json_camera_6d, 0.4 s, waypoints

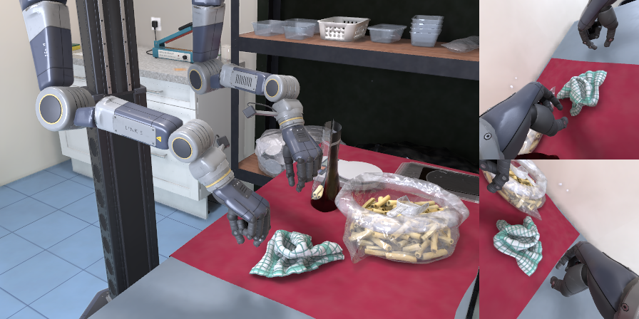R 20 163 906, -1 92 40, 95 13 -27, 9, tips 16 29 123, 15 62 124, 6 44 73, -10 40 66, -21 39 59. L 136 60 1075, -1 92 40, -43 -37 83, 7, tips 16 -30 124, 16 -61 125, 6 -44 74, -10 -41 66, -21 -39 60. Camera 624, 1 -92 -40
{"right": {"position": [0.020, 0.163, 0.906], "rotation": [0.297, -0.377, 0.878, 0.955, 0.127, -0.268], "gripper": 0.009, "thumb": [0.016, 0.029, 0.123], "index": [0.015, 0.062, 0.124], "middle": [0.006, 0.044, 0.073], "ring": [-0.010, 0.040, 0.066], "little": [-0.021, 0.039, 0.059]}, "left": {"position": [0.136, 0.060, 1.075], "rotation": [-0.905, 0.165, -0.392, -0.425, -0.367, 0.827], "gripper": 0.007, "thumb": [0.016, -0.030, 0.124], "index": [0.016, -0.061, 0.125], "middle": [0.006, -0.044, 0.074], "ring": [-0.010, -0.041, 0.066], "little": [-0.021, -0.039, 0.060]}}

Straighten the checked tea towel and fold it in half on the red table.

{"right": {"position": [0.033, 0.186, 0.941], "rotation": [0.071, -0.396, 0.915, 0.997, 0.031, -0.064], "gripper": 0.008, "thumb": [0.015, 0.027, 0.125], "index": [0.015, 0.066, 0.126], "middle": [0.006, 0.044, 0.073], "ring": [-0.010, 0.040, 0.064], "little": [-0.020, 0.039, 0.059]}, "left": {"position": [0.148, 0.117, 1.074], "rotation": [-0.928, 0.147, -0.342, -0.372, -0.373, 0.850], "gripper": 0.008, "thumb": [0.015, -0.030, 0.123], "index": [0.015, -0.063, 0.125], "middle": [0.006, -0.043, 0.075], "ring": [-0.010, -0.041, 0.066], "little": [-0.021, -0.039, 0.060]}}
